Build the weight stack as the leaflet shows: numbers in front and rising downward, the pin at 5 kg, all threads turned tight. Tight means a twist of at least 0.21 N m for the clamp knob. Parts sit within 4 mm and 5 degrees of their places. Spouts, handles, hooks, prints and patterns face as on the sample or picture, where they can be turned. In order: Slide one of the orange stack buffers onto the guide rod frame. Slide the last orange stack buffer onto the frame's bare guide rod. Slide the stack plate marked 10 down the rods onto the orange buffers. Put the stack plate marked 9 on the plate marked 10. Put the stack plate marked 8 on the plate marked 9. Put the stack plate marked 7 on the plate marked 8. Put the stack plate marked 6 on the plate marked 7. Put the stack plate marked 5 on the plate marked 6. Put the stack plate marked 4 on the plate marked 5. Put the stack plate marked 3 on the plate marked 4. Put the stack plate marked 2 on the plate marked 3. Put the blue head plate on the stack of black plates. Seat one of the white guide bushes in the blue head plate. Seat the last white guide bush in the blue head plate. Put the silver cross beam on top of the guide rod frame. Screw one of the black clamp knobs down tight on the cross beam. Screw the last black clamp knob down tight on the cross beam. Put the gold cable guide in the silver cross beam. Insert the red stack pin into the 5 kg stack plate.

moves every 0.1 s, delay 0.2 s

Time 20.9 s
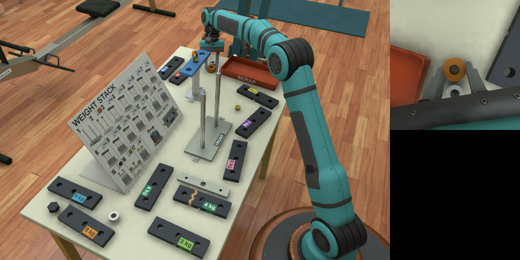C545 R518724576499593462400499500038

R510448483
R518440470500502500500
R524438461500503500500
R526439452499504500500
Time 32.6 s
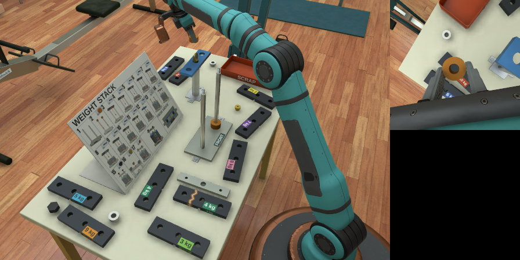C545 R497680570533593513537499407039

R507457427500487500500
R509460426500488500500
R509464424500490500500
R509466423500491500500
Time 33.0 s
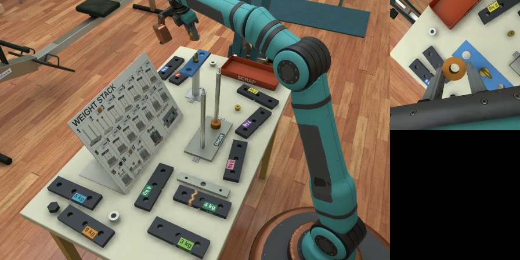C545 R499663543531593519554499416039

R509469422499493500500
R508472421499494500500
R508475420500496500500
R508477418500497500500
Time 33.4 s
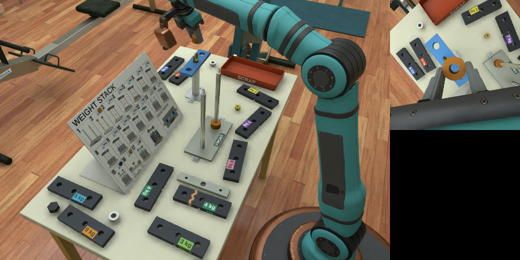C545 R501653520529593522562499421039

R507480417
R506484417
R506489417
R505494418500501500500
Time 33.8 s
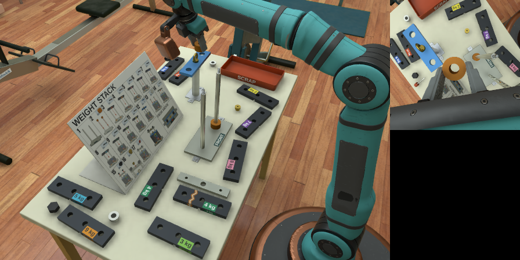C545 R504645489528593524565499424039

R505502423
R503511433500502500500
R502519452
R501522470
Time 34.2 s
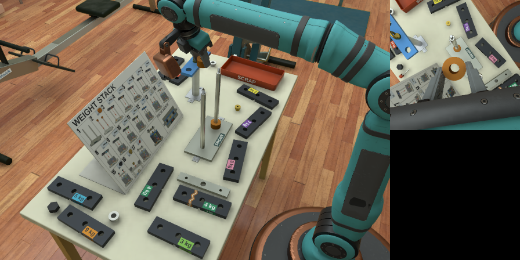C545 R506644462528593524565500424039

R501516486
hold
R501501498
hold
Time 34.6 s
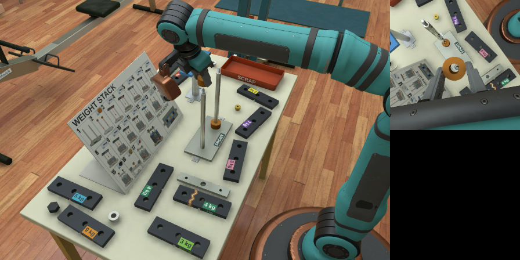C545 R506650452529593524564500423039

hold
R501506499500501501500
R500513498
R500519498500501501500
R500520498
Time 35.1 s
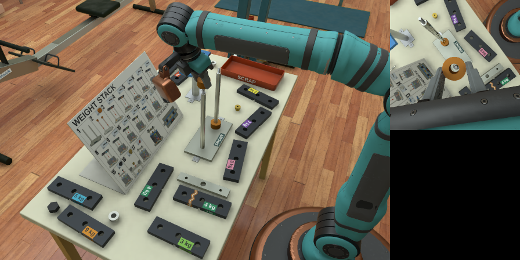C545 R506651451529593523564500423039

R501519499
R502518499
R501522500
R501529500501500501500
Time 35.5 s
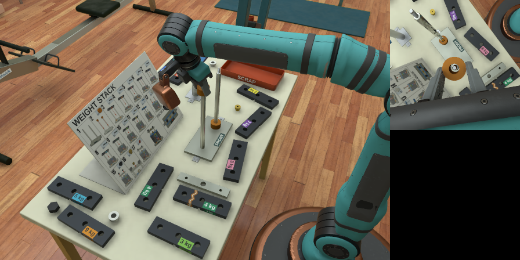C545 R506659451528593523563500423039

R501537500
R501542499501500501500
R501544499501500501500
R501544499
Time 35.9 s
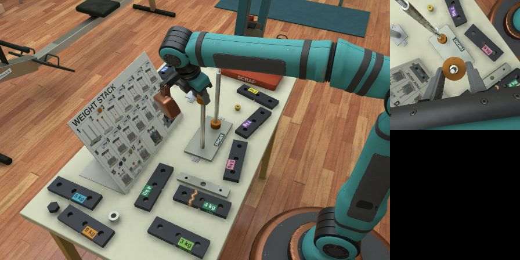C545 R505668451528593524563501422039

R501542499
R501541499
R501540499
R501540499
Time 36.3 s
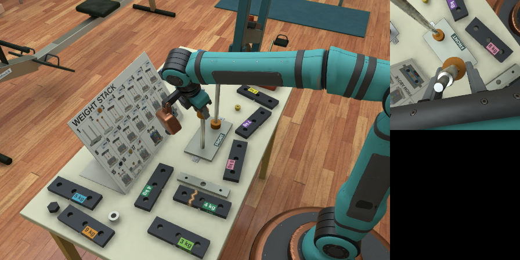C545 R506685451528593525563502422039

R501540500
R501540499
R501540499
R501540499
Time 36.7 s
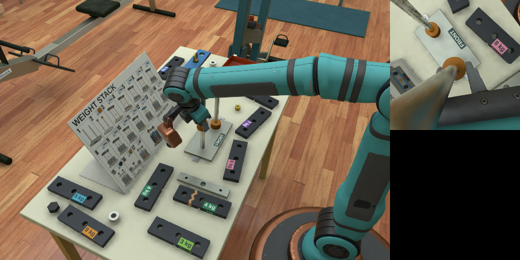C545 R505699451528593525563502422039

R501540500
R500538500
R500531499
R501523499
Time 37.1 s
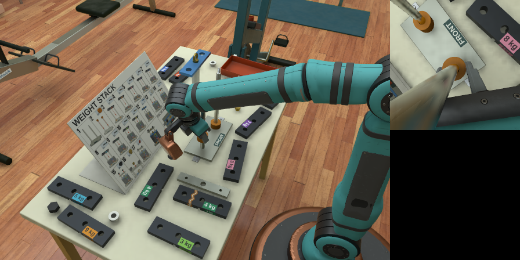C545 R505713451528593525563502422039

R501513499
hold
hold
hold
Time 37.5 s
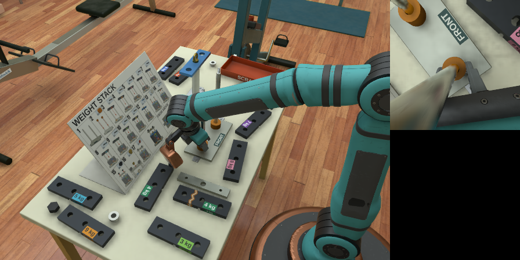C545 R505721451527593525563502422039

R501499499500500501526
hold
hold
hold
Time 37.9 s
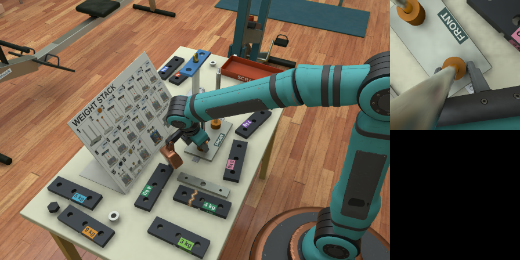C545 R505721451527593525563502422065

R501493497
R501483493
R497471487500500500510
R491461481
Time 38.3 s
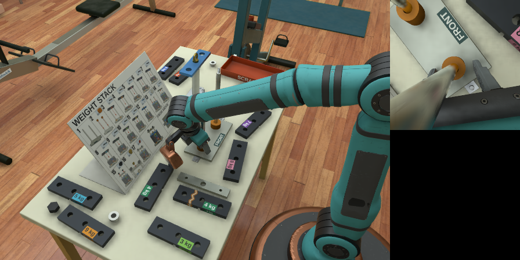C545 R505720450527593525563502422065

R482452478500501500500
R476443478500503500500
R474436486499507501500
R476432498498512502500
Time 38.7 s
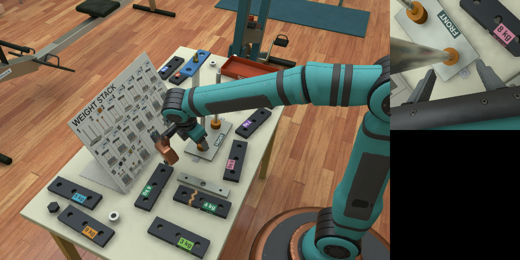C545 R502708444527593525563502422075

R480433515498518504500
R484436531498524505500
R487444545498529505500
R490452555498532505500
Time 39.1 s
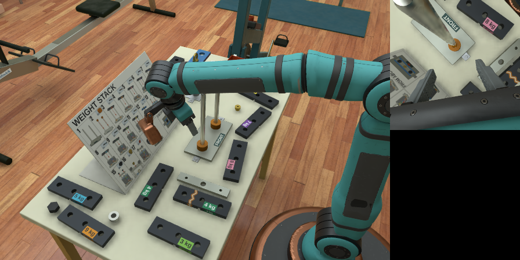C545 R493685445527594519551502414075

R492461561499534506500
R493469566500535506500
R494476569501535506500
R494482571501535505500
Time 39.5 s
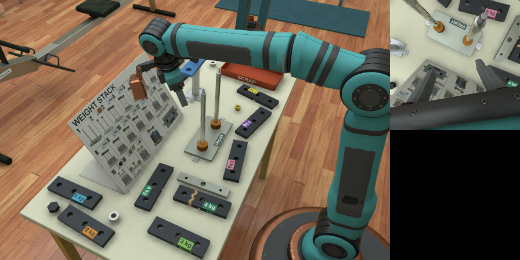C545 R489669463526596506515502401075

R494487572501536505500
R494491572502536505500
R494495572503536505500
R494498571503536505500
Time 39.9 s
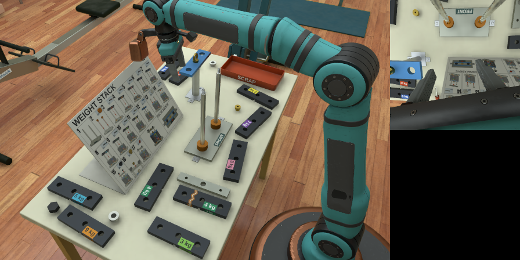C545 R486664486520598497473502404075

R495502571503537504500
R495506571503537504500
R495509571504537503500
R496512570504537503500
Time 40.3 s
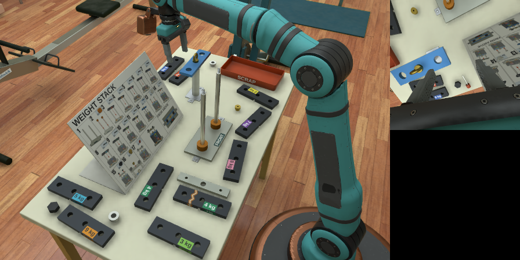C545 R484663511512599492435502424075

R497516568505538502500
R498520567504538502500
R499525564505538502500
R501529561504538502500
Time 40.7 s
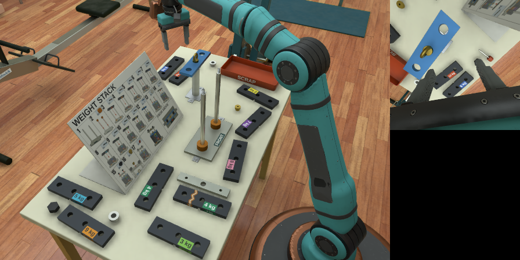C545 R482669538505600493406502465075

R504536557505539501500
R506541552504539500500
R509550546504538500500
R512557538504536500500
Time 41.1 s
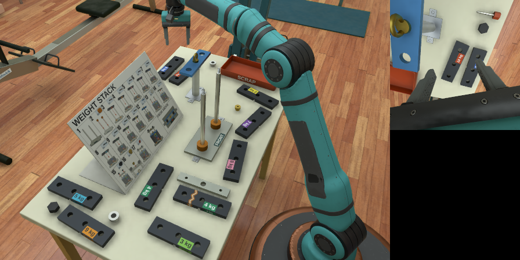C545 R482679556501600495400502505075

R514564528503532501500
R515566517502526501500
R513561508502519501500
R510549503501512500500
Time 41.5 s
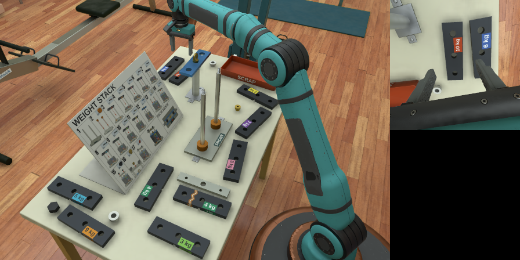C545 R486702569500600499413500548075

R506532500
R503516499
R502505499
hold
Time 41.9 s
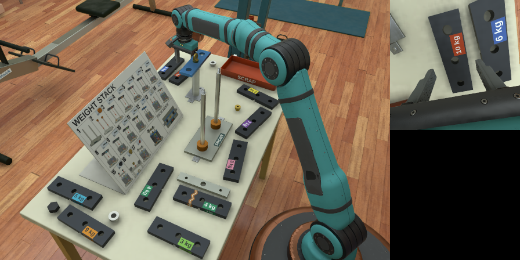C545 R488715570500600499418500557075

hold
hold
R500507500
R499515500501500500500
R499523500
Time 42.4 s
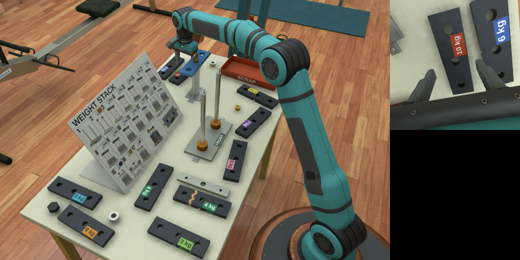C545 R488716570500600500418500557075

R500522500
R501515499
hold
hold
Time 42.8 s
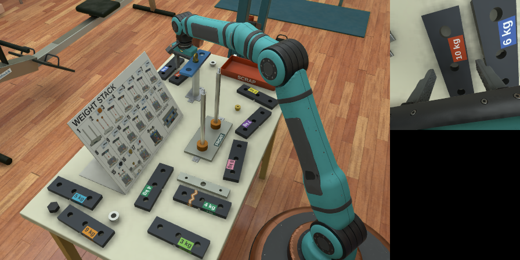C545 R488724570500600500418500557075

R501498499500500500475
hold
hold
hold
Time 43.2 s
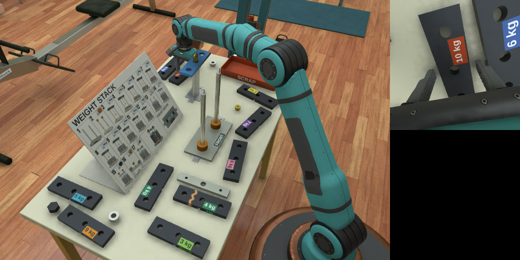C545 R488725570500600500418500557058

hold
R501498500500500500494
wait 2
R500488499
R498475498500499500500
R492455494500494501500
R485439489500488501500
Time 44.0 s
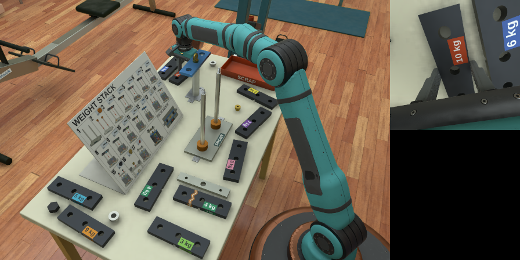C545 R488725570500600500418500557054

R478428482500480501500
R474426476500473501500
R476428470500468501500
R480431466499465502500
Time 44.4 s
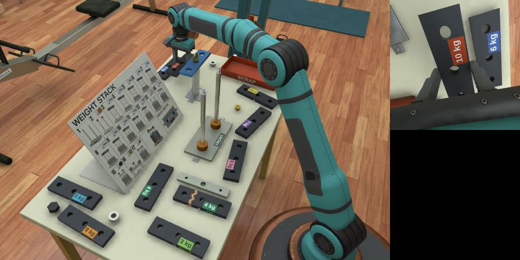C545 R482706566500600500410500544054

R486436462499462502500
R491440460499461502500
R498444457499459501500
R503447455499459501500
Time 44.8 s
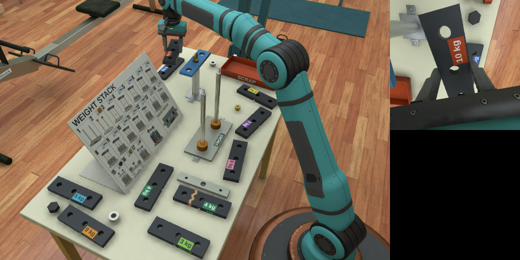C545 R475686556499600499400499508054

R509451454499458500500
R513454454499458501500
R518456452499458500500
R522459452499458500500
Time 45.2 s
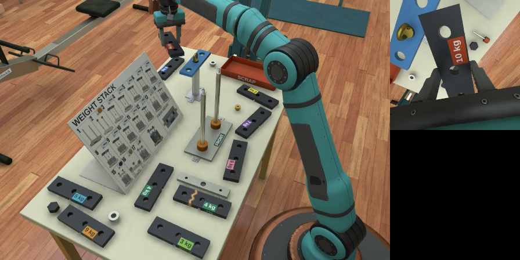C545 R475669541499600497408498460054

R526462451500458500500
R528465451500458500500
R530467450500459500500
R532468450499459500500
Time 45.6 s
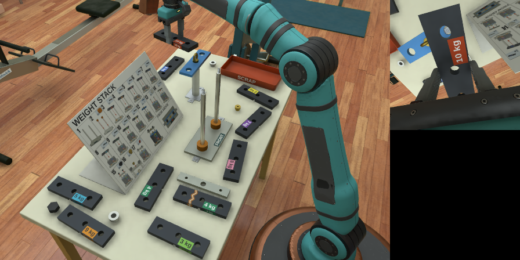C545 R483655523501600497445498417054

R533470450499459500500
R534473449500458501500
R533476449500458501500
R532479448500458501500
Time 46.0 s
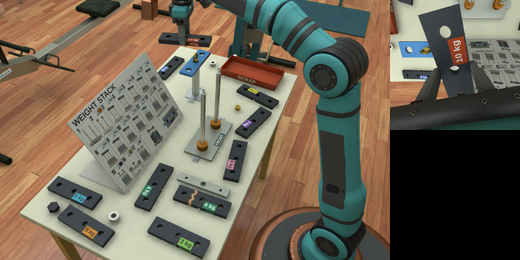C545 R492647509503600497485497401054

R530482448500458501500
R528487448500457501500
R525493447500457501500
R522501448500457501500
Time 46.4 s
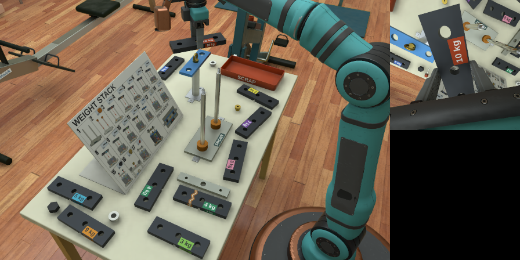C545 R503640489502600499541498409054

R517512451500460501500
R514521457500465501500
R510526468499475501500
R506526481499485501500
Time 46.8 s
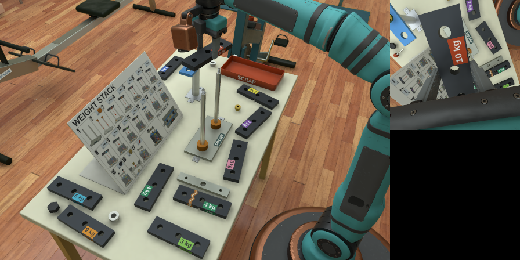C545 R510642472501600500580500440054

R503516491499493500500
R502506497500497500500
hold
hold
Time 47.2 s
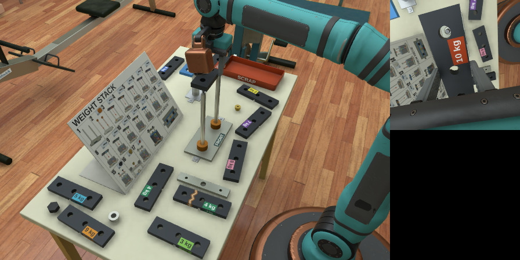C545 R512651465500600500590500456054

hold
R501503499
R501510498
R502516498
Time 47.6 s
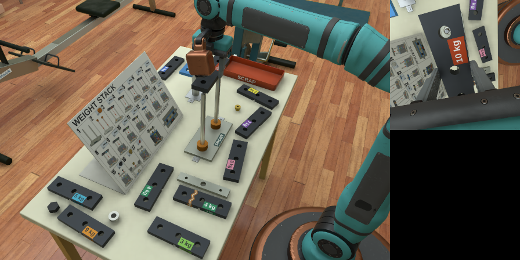C545 R512652465500600500590500457054

R502517499
R502516500500500501500
R501518499
R501525499501500503500
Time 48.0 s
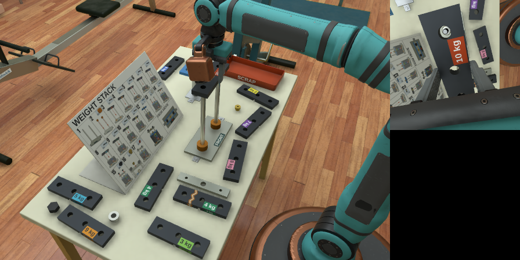C545 R512658465500600500590500457054

R501533499502500504500
R502539500503500505500
R501541500503500505500
R501540500502500504500
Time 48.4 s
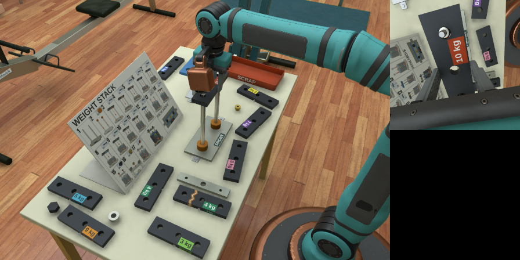C545 R512667465498600501590502457054

R501537499
R501534499501500502500
R501529499501501502500
R501518499503500505500
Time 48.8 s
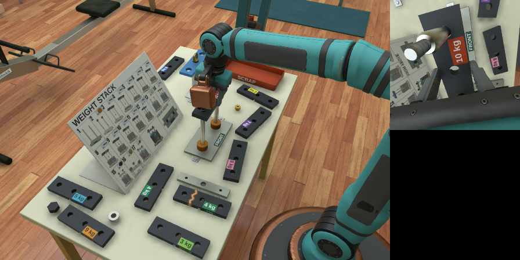C545 R512682465493600503590508457054

R501506500504500508500
R501498500505500510500
R501495500505500510500
R501496500504500509500
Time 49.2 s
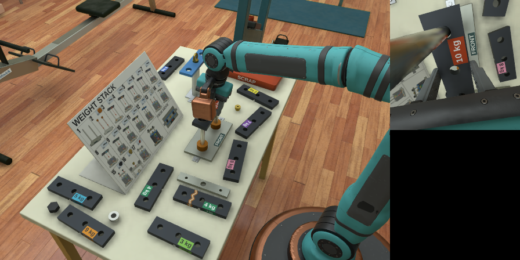C545 R512691465489599506589513457054

hold
R501497500500500500500
R501499500498500496500
R501508500498500495500
